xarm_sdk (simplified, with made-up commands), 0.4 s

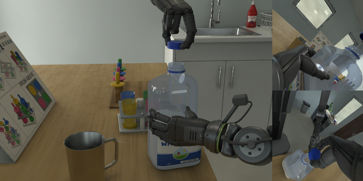R 463 -7 291, 0 0 -100, -49 87 0, 34, tips 13 15 105, 20 63 106, 5 62 105, -9 36 47, -18 35 43. L 486 13 138, 9 -100 -1, -100 -9 -1, 63, tips 18 -1 106, 18 -76 106, 4 -76 106, -10 -77 102, -23 -75 91. Base. Camera 684 610 407, -20 -92 -33, -98 21 -1
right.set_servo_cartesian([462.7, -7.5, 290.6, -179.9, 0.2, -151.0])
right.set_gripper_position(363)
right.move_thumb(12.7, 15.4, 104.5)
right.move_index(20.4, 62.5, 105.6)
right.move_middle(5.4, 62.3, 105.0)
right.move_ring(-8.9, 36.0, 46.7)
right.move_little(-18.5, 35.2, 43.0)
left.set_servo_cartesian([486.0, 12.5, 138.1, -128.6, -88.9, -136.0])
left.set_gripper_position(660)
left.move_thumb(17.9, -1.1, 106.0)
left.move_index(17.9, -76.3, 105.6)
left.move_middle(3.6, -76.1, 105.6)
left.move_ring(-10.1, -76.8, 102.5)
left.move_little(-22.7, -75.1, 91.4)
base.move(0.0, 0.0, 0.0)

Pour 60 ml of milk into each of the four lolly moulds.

right.set_servo_cartesian([475.9, -46.8, 282.2, -180.3, -1.8, -161.9])
right.set_gripper_position(205)
right.move_thumb(14.5, 34.4, 100.4)
right.move_index(18.8, 52.4, 103.6)
right.move_middle(5.5, 53.6, 102.4)
left.set_servo_cartesian([486.2, 13.0, 138.1, -118.6, -89.0, -145.9])
left.set_gripper_position(502)
left.move_thumb(8.9, -34.1, 104.0)
left.move_index(17.2, -50.7, 102.6)
left.move_middle(3.3, -62.7, 104.1)
left.move_ring(-9.5, -70.2, 102.4)
left.move_little(-22.1, -70.3, 92.5)
